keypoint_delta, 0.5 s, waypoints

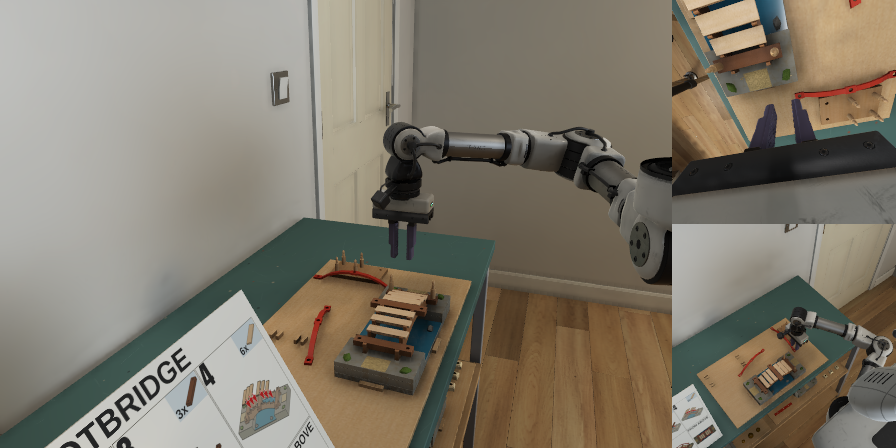R 123 416 949, 0 100 -1, -92 1 39, 22. Base. Camera 529, -1 35 94, 100 3 0

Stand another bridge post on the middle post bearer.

R424543632500500502499500502 B500500500
